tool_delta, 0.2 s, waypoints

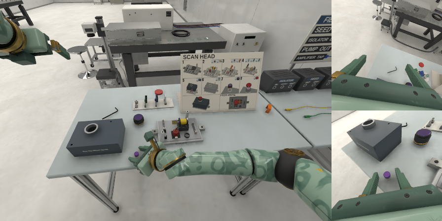R -114 500 275, -68 58 45, 56 1 83, 46. L -371 176 420, -22 64 73, 96 1 28, 110. Base. Camera 531, 0 69 72, 100 0 0

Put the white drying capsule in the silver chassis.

R499500504500500500500 L500500500
